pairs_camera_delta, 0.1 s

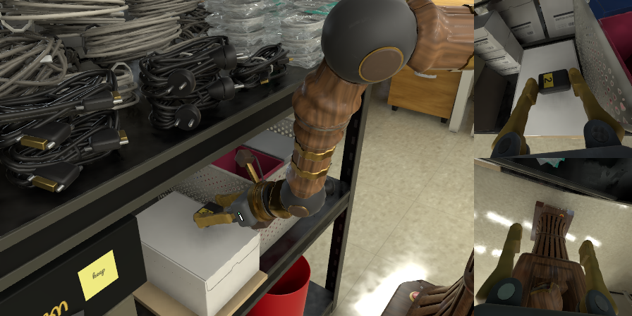R 315 -238 810, 2 86 51, 63 -40 67, 100. L -46 101 798, -72 21 66, 53 -44 72, 55. Camera 662, -1 -86 -51

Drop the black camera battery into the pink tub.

R: position x=+0 y=+0 z=+0 rotation rx=+0.0 ry=+0.0 rz=+0.1 | L: position x=+1 y=-6 z=-5 rotation rx=+0.5 ry=-0.1 rz=+0.7 grip=-9
